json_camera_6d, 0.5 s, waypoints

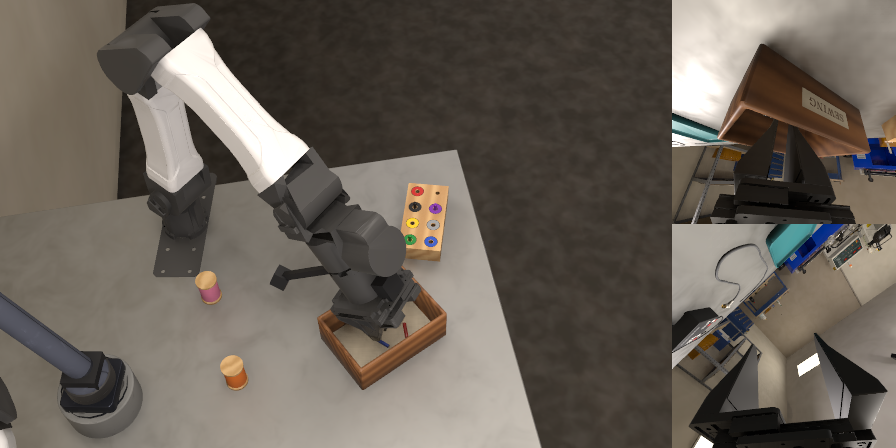R -65 419 800, 97 -14 18, -17 -97 17, 75. L 53 140 1123, 50 70 51, 52 -71 48, 15. Camera 1009, -8 -61 -79
{"right": {"position": [-0.065, 0.419, 0.800], "rotation": [-0.154, 0.200, 0.968, -0.169, -0.970, 0.173], "gripper": 0.075}, "left": {"position": [0.053, 0.140, 1.123], "rotation": [-0.696, -0.021, 0.718, 0.515, -0.711, 0.479], "gripper": 0.015}}

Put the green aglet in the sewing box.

{"right": {"position": [-0.065, 0.419, 0.800], "rotation": [-0.154, 0.200, 0.968, -0.170, -0.970, 0.173], "gripper": 0.075}, "left": {"position": [0.057, 0.092, 1.101], "rotation": [-0.675, 0.074, 0.735, 0.460, -0.736, 0.496], "gripper": 0.022}}
